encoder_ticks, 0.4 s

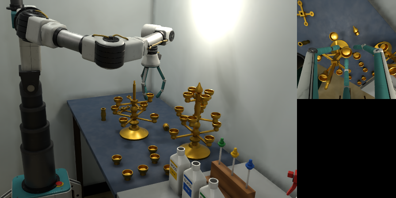R joints 77 55 -76 96 -98 93 -61, 524 -251 190, 0 0 -100, 18 -98 0, 54, tips 0 -33 199, 29 17 199, -29 17 200. Torso joints 371. Base. Camera -6 -1597 719, 34 87 -35, 93 -35 2
2930,2677,1185,3142,933,3106,1356,54,0,-33,199,29,17,199,-29,17,200,371,0,0,2048

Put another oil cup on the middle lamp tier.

2979,2730,1212,3161,974,3167,1204,54,0,-33,199,29,17,199,-30,17,200,371,0,0,2048
